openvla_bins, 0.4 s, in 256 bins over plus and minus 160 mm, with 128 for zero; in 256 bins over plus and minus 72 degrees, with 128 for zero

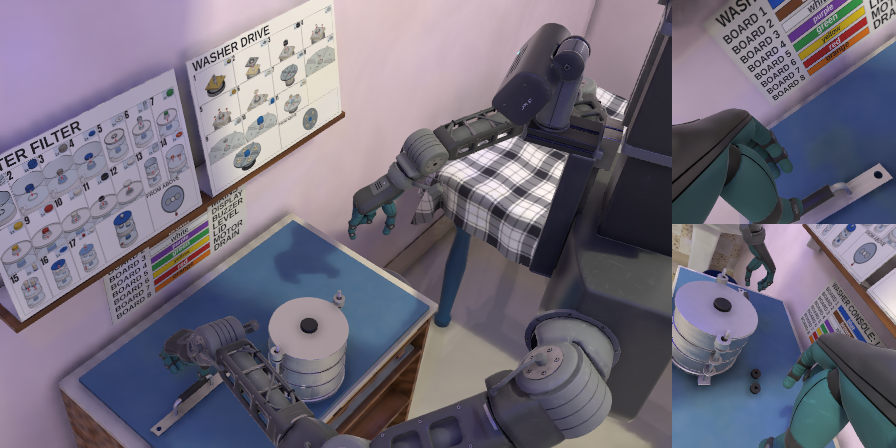R 73 18 1660, -7 73 68, -96 13 -24, 40, tips 15 9 124, 15 84 126, 6 43 74, -10 40 66. L -286 288 1525, -6 73 69, 77 47 -43, 29, tips 15 -25 124, 21 -68 125, 4 -71 125, -12 -71 121. Base. Camera 1390, 7 -73 -68

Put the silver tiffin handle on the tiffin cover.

128 128 128 128 128 128 105 128 128 128 128 128 128 128 128 128 128 128 128 125 136 134 128 128 128 80 128 134 129 128 123 129 128 127 129 128 128 128 128 128 128
